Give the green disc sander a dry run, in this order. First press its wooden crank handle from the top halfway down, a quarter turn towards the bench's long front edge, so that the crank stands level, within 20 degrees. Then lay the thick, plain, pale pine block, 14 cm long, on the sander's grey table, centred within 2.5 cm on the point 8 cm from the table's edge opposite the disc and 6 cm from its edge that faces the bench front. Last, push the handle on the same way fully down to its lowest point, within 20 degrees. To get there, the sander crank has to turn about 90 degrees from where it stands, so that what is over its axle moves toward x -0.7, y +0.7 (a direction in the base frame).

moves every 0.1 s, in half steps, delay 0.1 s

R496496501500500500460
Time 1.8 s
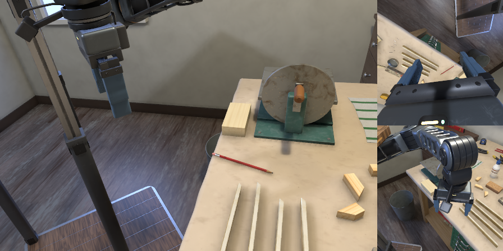C535 R460560358500600500453500588094e501523435

R503498503500498500460
R515500507500496500460
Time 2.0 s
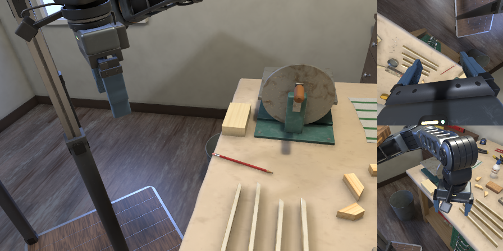C535 R460560358500600500453500588094e501523435

R536504517500492500460
R556506526500488500460
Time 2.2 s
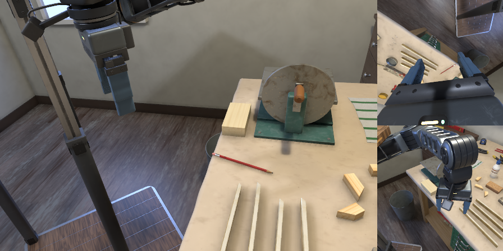C535 R463560359500600500451500587078e502523436

R576508532500484500460
R588510536500480500460
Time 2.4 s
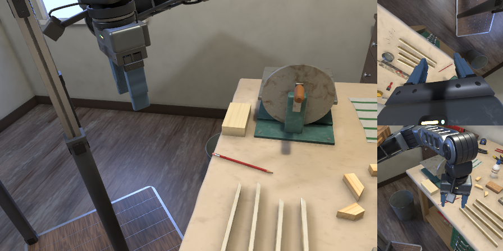C535 R470561362500600500447500585060e505524440

R595512540499480498460
R595514540499480498460
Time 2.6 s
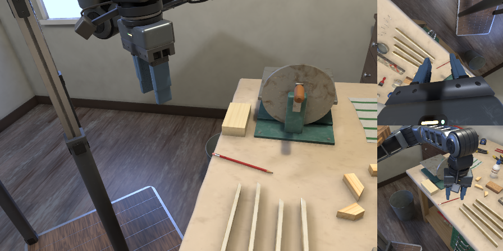C535 R480563366500600500440500580042e509525447

R596514541500480500463
R594512540502480499500
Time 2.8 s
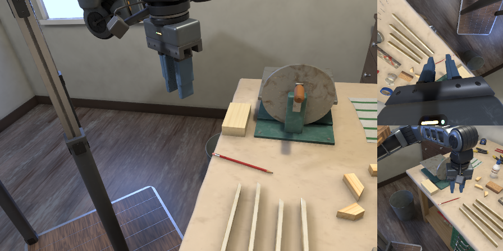C535 R491565370500600499435500576024e513526453

R595510540502480499500
R595512538500480500500
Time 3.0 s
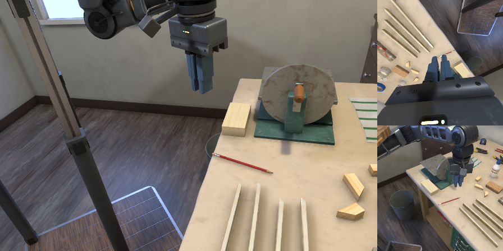C535 R502566374500600500429500571006e516527459

R595512540499478498500e521518546
R595512540499478498500
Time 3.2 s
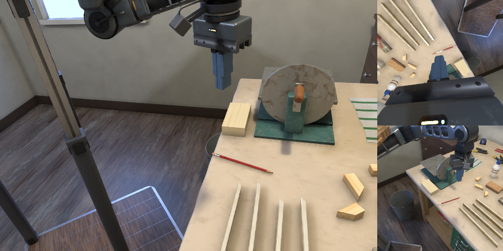C535 R512568378500600500424500565000e519528465

R594512540500480500500
R596512541500480500500
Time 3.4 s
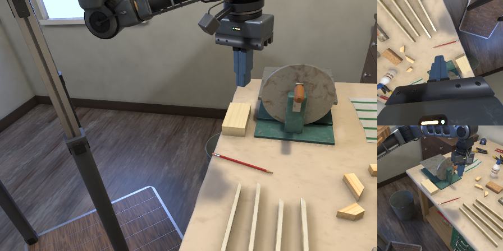C535 R523570382500600500419500558000e521530469

R593512538500480500500
R596512541501480497500
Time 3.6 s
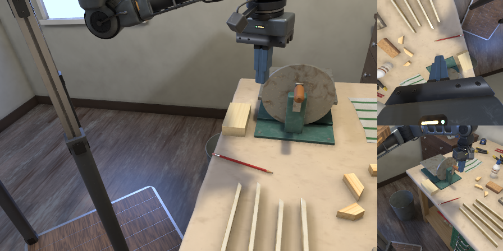C535 R533571387499600500415500552000e522532473

R595512540501480497500
R595510540499480498500
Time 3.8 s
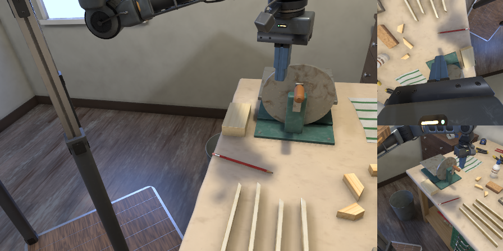C535 R544573391500600500411500546000e523532476

R588510538499480498500
R581510534499482498500
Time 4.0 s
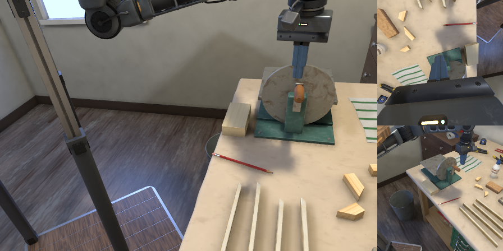C535 R554575395500600500408500539000e523533477

R561506527500486500500
R538502518500490500500
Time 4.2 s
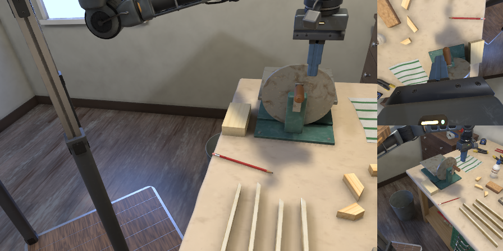C535 R563576398500600500406500533000e523534478

R518500508
R508498504
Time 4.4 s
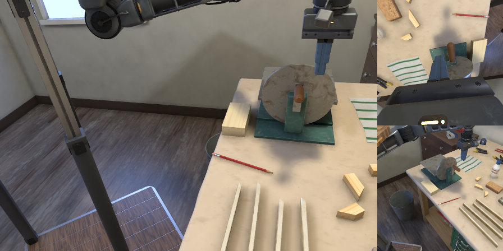C535 R566576400499600500405499530000e523535477

hold
hold
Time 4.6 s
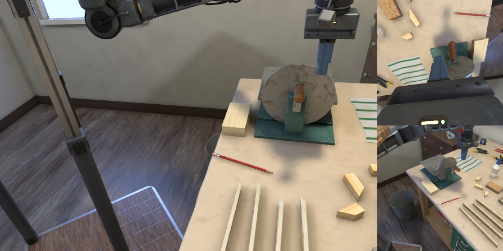C535 R567577400500600500405500530000e523535477

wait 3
R494492500
hold
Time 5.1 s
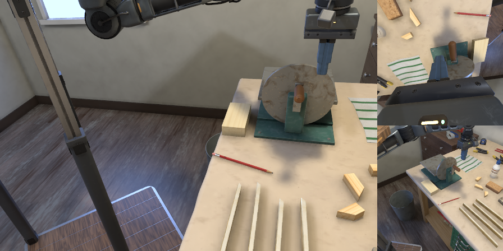C535 R567577400500600500405500530000e523535477

hold
hold
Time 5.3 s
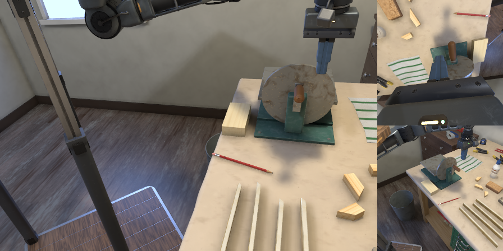C535 R567576400500600500405500530000e523534477

R496508499
R493522498
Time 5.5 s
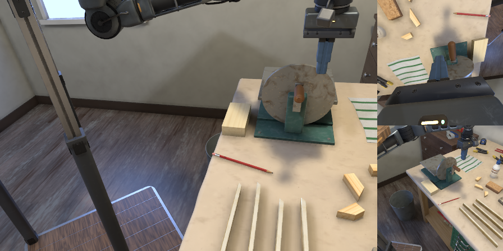C535 R567576400500600500405500530000e523534477

R490544497
R487560494
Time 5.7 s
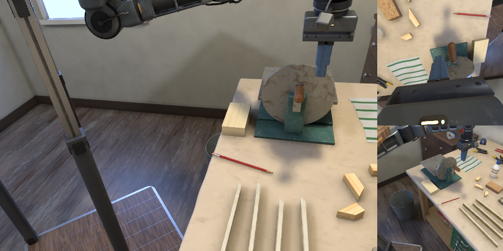C535 R566579399500600500405500530000e524536477

R483562495500498500500
R478550499
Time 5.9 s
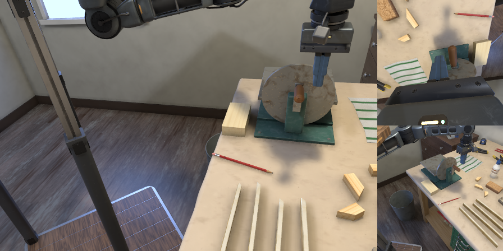C535 R565585399500600500405500530000e525539478

R472526504
R465508509
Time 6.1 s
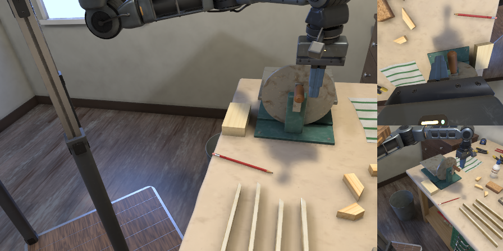C535 R563591399500600500404500529000e525542480

R460496513
R454496513
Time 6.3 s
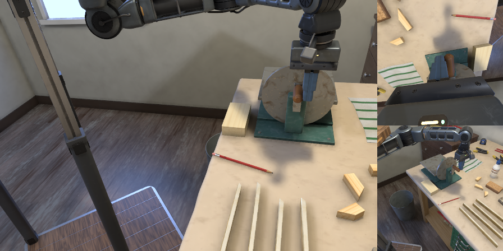C535 R560593399500600500404500529000e526543483

R452500513e504508528
R452508513e504514528
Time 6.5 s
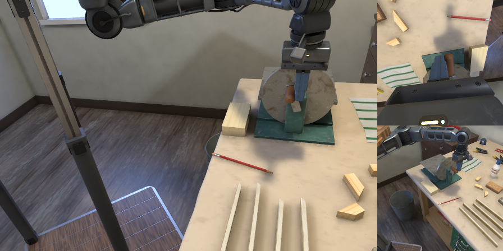C535 R555593401500600500404500529000e526543486

R454520515
R458526513
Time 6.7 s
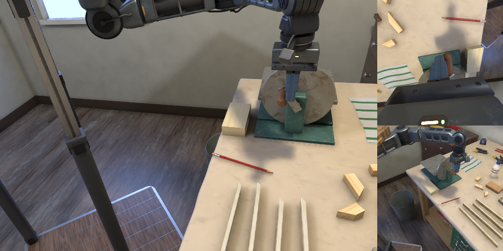C535 R550594402500600500404500529000e527544489

R462534512
R467536510
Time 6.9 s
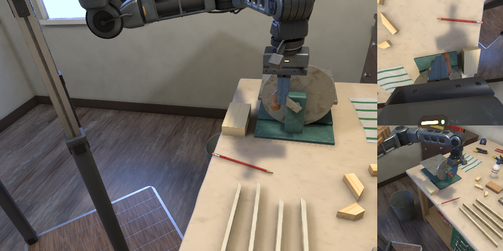C535 R546597404500600500404500529000e527546492

R477532506
R486524503
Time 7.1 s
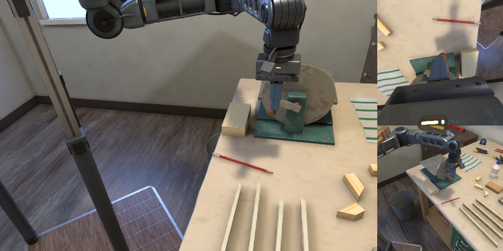C535 R543601405500600500404500530000e527548494

R492512501
hold
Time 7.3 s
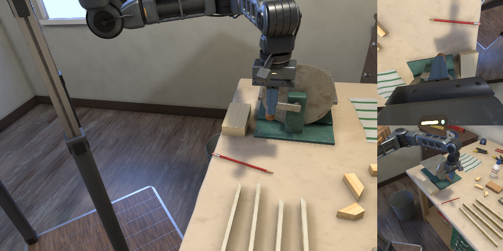C535 R541604405500600500404500529000e527550494

R498496501
hold
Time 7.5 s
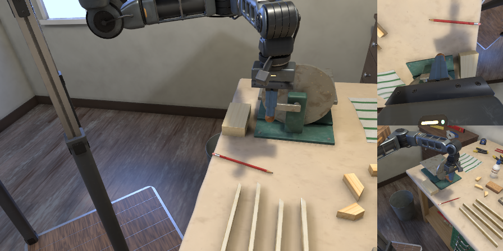C535 R541605405500600500404500529000e527550494

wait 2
R492488503500500500540
R486480509501500497540
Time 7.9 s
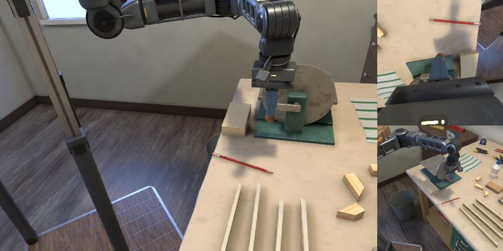C535 R541605405500600500404500529000e527550494

R473476525501500497540
R463478543500500500540
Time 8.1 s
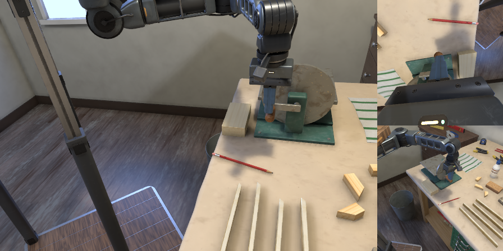C535 R539603407501600500404501529000e527549495

R458494565501500502540
R457510580500500500540
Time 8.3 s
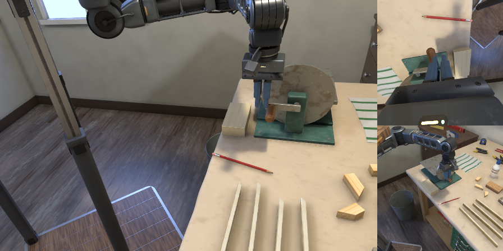C535 R535601412500600500404500529015e527548500

R457520586500500500540
R459522585500500500540e486524588
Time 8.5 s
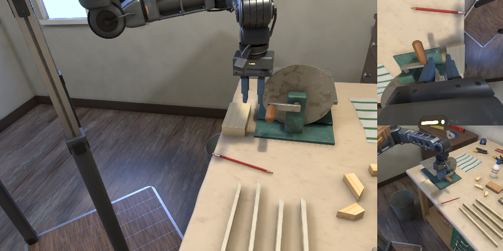C535 R531603421501600500404501529033e526548509

R462520576501500502540
R466518566501500502540
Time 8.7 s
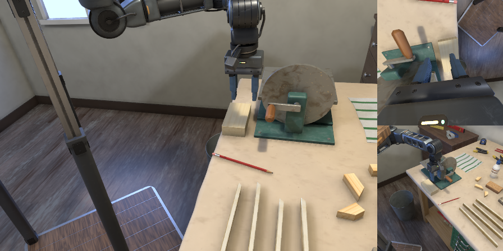C535 R527606430501600500404501530051e525550518

R477510542501500502533
R486504524
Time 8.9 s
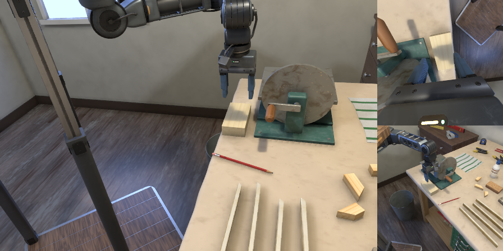C535 R524608436500600500404500530069e523552525

R491500512
R496500506
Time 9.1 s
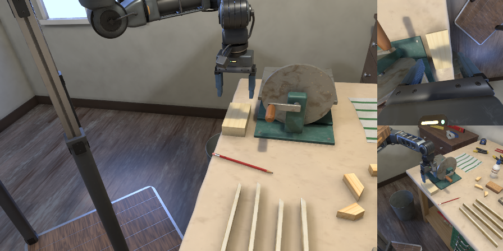C535 R523608438500600500404500530087e522553528

hold
hold
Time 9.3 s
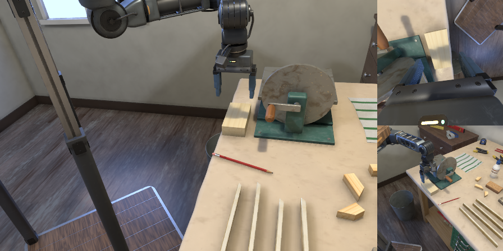C535 R523608439500600500404500530088e522553529

hold
R498496501
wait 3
R500498500
hold
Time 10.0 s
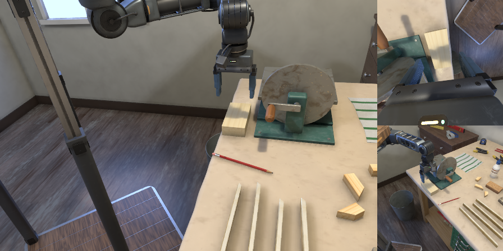C535 R523608439500600500404500530088e522553529

hold
hold
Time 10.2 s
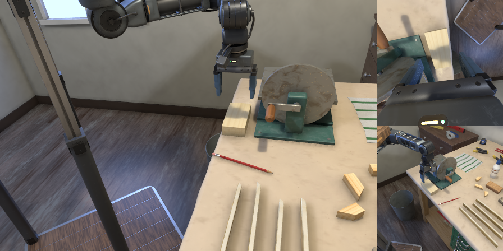C535 R523608439500600500404500530088e522553529

R497506499
R497518499
R499538498
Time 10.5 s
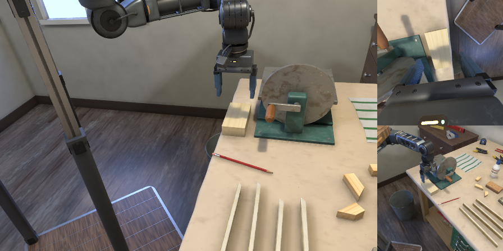C535 R523609439500600500404500530088e522553529

R501554497
R501566497
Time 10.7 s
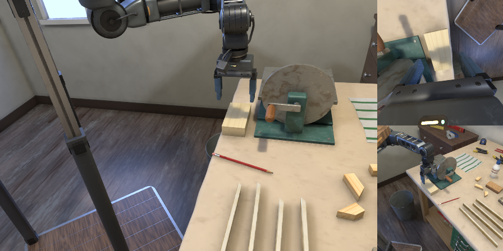C535 R523613439500600500404500530088e522555529

R501566497
R500554500
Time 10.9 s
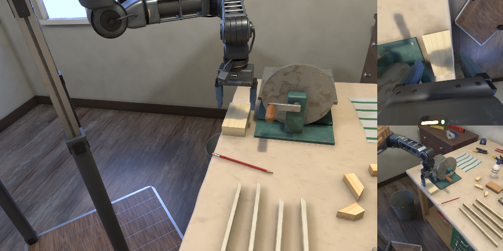C535 R523620438500600500404500530088e522559529

R498540501
R498528501
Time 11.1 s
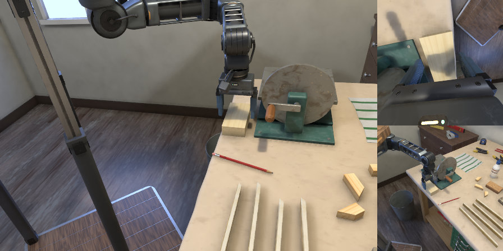C535 R524627438499600500404499530088e522563528

R498518501
R498510501
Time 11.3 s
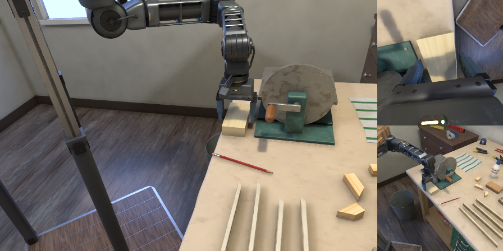C535 R524630438499600500404500530088e521565528

hold
hold
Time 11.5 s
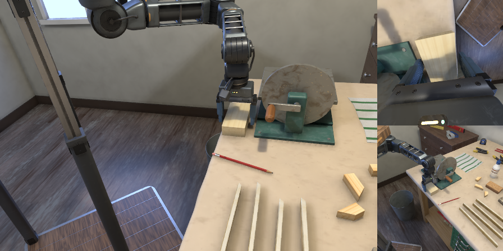C535 R524632439500600500404500530088e521566528

R497496499499500498460
R497496499499500498460
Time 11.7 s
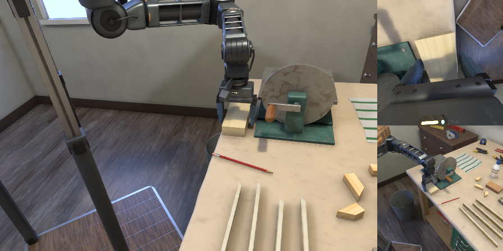C535 R524632439500600500404500530088e521566529

R498496501500500500460
R500496500500500500460
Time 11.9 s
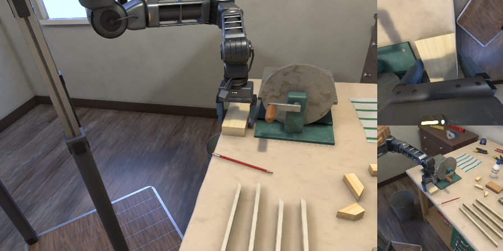C535 R523632438500600499404500530085e521566529

R499496498502500499460
R497496499502500499490
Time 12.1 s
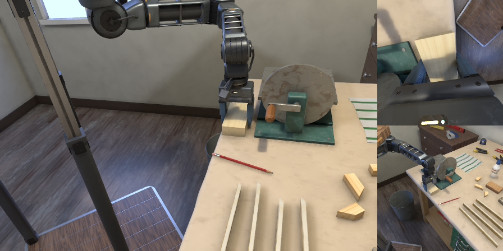C535 R524632439500600499404500530070e521566529

R497496499500500500490
R498488501500500500490
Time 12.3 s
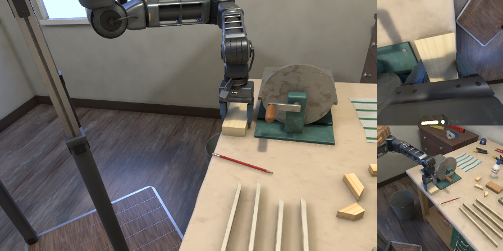C535 R524632438500600500404500530069e522566528

R498474501
R497450503
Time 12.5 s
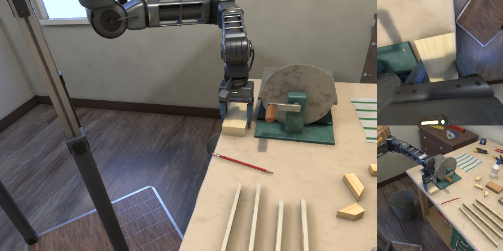C535 R524631438500600500404500530069e521565528

R499430509
R503416520e495460521
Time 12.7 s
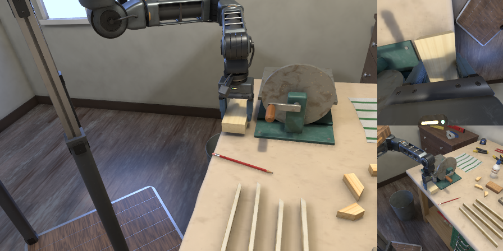C535 R524627439500600500404500530069e522563529

R505410532
R508418540
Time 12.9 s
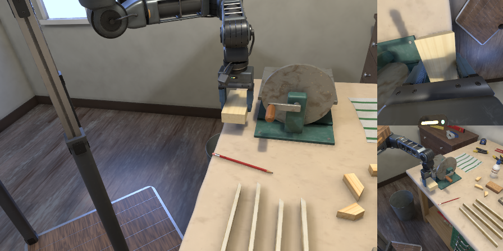C535 R524619441500600500404500530069e521558531

R509432537
R506454528500500500500
